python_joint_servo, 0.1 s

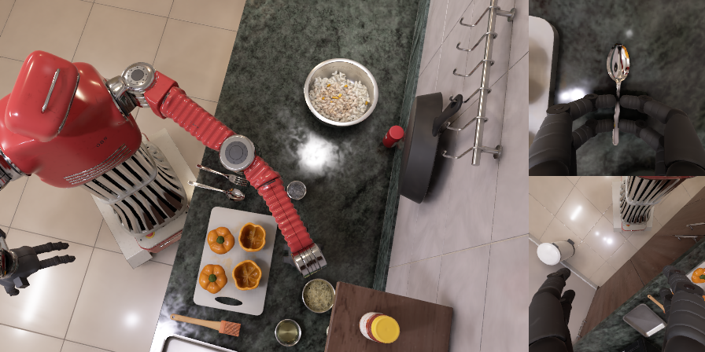R joints 138 46 -90 107 129 -109 -21, 380 -200 290, 0 0 -100, 0 100 0, 126, tips 18 -74 147, 18 74 147, -18 74 147, -18 -74 147. L joints 101 25 -107 31 -80 96 62, 673 392 0, -15 10 -98, 54 84 1, 4, tips 18 11 130, 18 -9 131, -18 -11 130, -18 10 130. Torso joints 366. Camera 727 224 1412, -22 14 -97, 53 85 0
right.servo_j([2.406, 0.796, -1.563, 1.875, 2.247, -1.899, -0.374])
right.gripper.move(0.126)
right.move_thumb(0.018, -0.074, 0.147)
right.move_index(0.018, 0.074, 0.147)
right.move_middle(-0.018, 0.074, 0.147)
right.move_ring(-0.018, -0.074, 0.147)
left.servo_j([1.763, 0.440, -1.859, 0.542, -1.401, 1.668, 1.087])
left.gripper.move(0.004)
left.move_thumb(0.018, 0.011, 0.130)
left.move_index(0.018, -0.009, 0.131)
left.move_middle(-0.018, -0.011, 0.130)
left.move_ring(-0.018, 0.010, 0.130)
torso.move(0.366)

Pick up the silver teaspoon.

right.servo_j([2.405, 0.795, -1.563, 1.874, 2.247, -1.899, -0.375])
left.servo_j([1.762, 0.438, -1.859, 0.537, -1.401, 1.668, 1.084])
left.gripper.move(0.000)
left.move_thumb(0.018, 0.007, 0.130)
left.move_index(0.018, -0.004, 0.131)
left.move_middle(-0.018, -0.009, 0.130)
left.move_ring(-0.018, 0.009, 0.131)
